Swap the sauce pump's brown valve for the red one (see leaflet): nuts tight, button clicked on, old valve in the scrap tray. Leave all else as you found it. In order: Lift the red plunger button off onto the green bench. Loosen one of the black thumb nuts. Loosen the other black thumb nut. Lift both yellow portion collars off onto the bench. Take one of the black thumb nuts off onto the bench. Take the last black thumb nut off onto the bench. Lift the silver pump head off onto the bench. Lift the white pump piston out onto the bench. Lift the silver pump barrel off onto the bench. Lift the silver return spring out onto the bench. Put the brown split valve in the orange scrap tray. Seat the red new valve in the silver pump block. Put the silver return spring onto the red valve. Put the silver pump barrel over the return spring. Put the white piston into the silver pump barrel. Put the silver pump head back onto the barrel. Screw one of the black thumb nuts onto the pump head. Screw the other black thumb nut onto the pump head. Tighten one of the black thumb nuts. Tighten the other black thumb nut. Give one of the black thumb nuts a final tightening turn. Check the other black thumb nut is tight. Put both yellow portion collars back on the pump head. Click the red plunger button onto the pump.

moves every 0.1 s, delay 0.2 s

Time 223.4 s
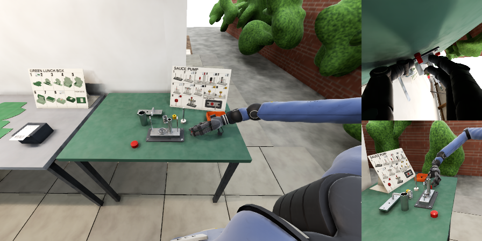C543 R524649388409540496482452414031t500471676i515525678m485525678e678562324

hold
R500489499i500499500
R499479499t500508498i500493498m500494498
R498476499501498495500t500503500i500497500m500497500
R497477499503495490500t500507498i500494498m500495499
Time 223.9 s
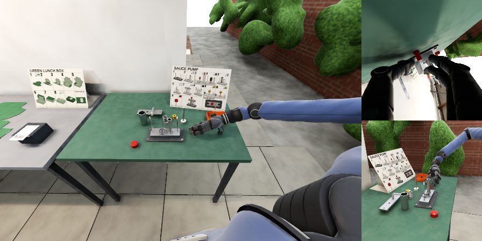C543 R524646387408540496482452414030t500473676i515525678m485525678e678562323

R497483499504494486500t500516494i500487496m500487496
R496489500504493484500t500502500i500498500m500499500
R496493500504493483500t500494503i500506502m500505502
R496495500505492482500i500509503m500508503
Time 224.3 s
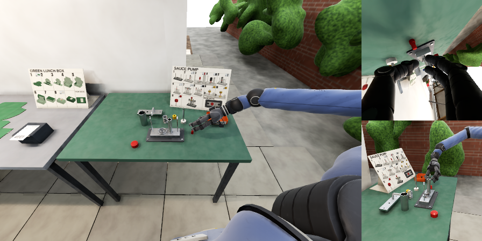C543 R523639388416554493481459411007t500486672i515514675m485515675e678559324

R496495499505492482500e479479530
R495496498504492482500
R495496499505493482500t500499500
R495497499505493482500
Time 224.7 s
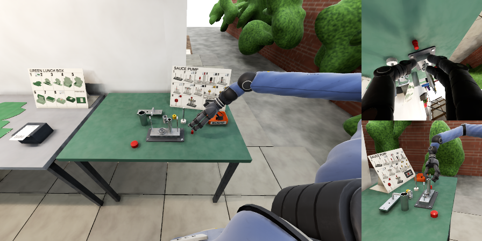C543 R522637388433574489482470406023t500477676i515522678m485522678e670552335

R495498498504492481500
R495498499504492481500
R495499499505492482500e459469533
R495499499505493482500e456469532
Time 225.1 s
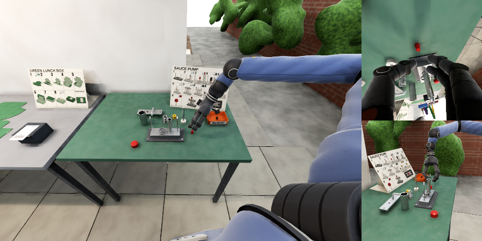C543 R521637387456589488486480403024t500476676i515522678m485522678e657542349

R495499498505493482500
R495500498505493482500
R495500498504493483500
R495500499503494486500
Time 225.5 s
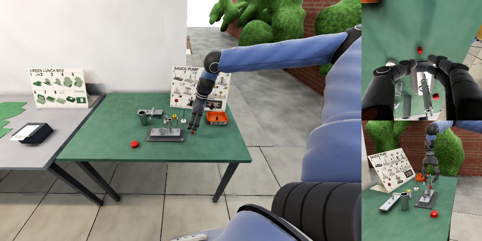C543 R520638387481598492493491401024t500476676i515522678m485522678e640529362

R497499498502497491500
R499499498502498495500
hold
R499499499500500499500
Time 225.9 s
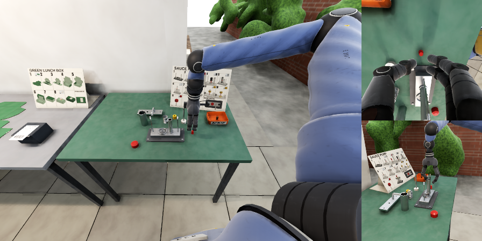C543 R520638387498600495499495400024t500476676i515522678m485522678e623521371

hold
hold
R501505498
R503513498e502507501
